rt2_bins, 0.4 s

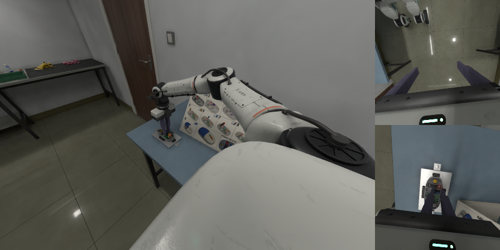R 564 -431 41, 1 0 -100, -6 -100 0, 20. L 519 319 421, 0 0 -100, 0 100 0, 128. Base. Head -52 40. Camera 122 -67 551, 47 -61 -64, -79 -61 0

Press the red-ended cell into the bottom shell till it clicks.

0 123 134 154 127 129 132 140 128 128 128 128 128 128 0 128 128 128 128 128
